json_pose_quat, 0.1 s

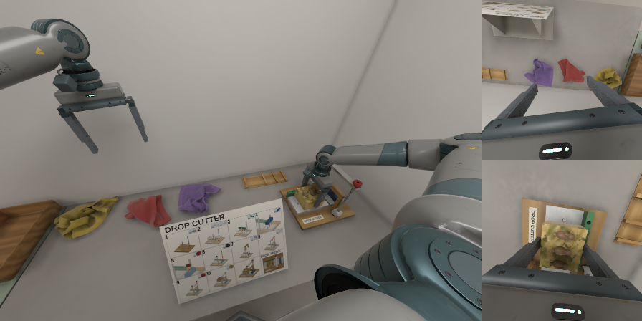R 423 -592 903, 0 0 -100, 98 -21 0, 105. L 682 99 1285, 0 0 -100, 0 100 0, 128. Base. Camera 131 -42 1569, 68 -35 -65, -46 -89 0
{"right": {"position": [0.423, -0.592, 0.903], "rotation": [0.000, -0.779, -0.628, 0.001], "gripper": 0.105}, "left": {"position": [0.682, 0.099, 1.285], "rotation": [0.001, 0.000, -1.000, -0.001], "gripper": 0.128}, "base": [0.000, 0.000, 0.000]}

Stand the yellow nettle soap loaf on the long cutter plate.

{"right": {"position": [0.422, -0.591, 0.941]}}
